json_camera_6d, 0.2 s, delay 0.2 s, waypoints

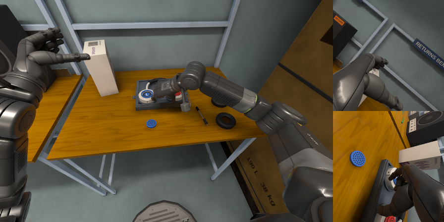R -14 -52 605, 2 28 96, -100 -6 4, 48, tips 15 4 124, 15 90 126, 6 44 73, -10 40 64, -21 39 58. L -256 -177 341, 59 -58 56, 76 63 -15, 96, tips 15 12 123, 21 -106 124, 4 -106 125, -13 -107 122, -28 -104 102. Base. Camera 490, 1 -68 -73
{"right": {"position": [-0.014, -0.052, 0.605], "rotation": [-0.065, 0.960, -0.274, -0.998, -0.057, 0.039], "gripper": 0.048, "thumb": [0.015, 0.004, 0.124], "index": [0.015, 0.090, 0.126], "middle": [0.006, 0.044, 0.073], "ring": [-0.010, 0.040, 0.064], "little": [-0.021, 0.039, 0.058]}, "left": {"position": [-0.256, -0.177, 0.341], "rotation": [0.266, -0.515, -0.815, 0.762, 0.630, -0.149], "gripper": 0.096, "thumb": [0.015, 0.012, 0.123], "index": [0.021, -0.106, 0.124], "middle": [0.004, -0.106, 0.125], "ring": [-0.013, -0.107, 0.122], "little": [-0.028, -0.104, 0.102]}, "base": [0.000, 0.000, 0.000]}

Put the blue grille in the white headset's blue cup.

{"right": {"position": [-0.063, 0.016, 0.578], "rotation": [0.029, 0.958, -0.285, -0.999, 0.021, -0.032], "gripper": 0.049, "thumb": [0.015, 0.003, 0.124], "index": [0.015, 0.090, 0.126], "middle": [0.006, 0.044, 0.074], "ring": [-0.010, 0.040, 0.065], "little": [-0.021, 0.039, 0.060]}, "left": {"position": [-0.256, -0.177, 0.342], "rotation": [0.266, -0.514, -0.815, 0.762, 0.630, -0.148], "gripper": 0.096, "thumb": [0.015, 0.012, 0.123], "index": [0.021, -0.106, 0.124], "middle": [0.004, -0.106, 0.125], "ring": [-0.013, -0.107, 0.122], "little": [-0.028, -0.104, 0.102]}, "base": [0.000, -0.001, 0.000]}
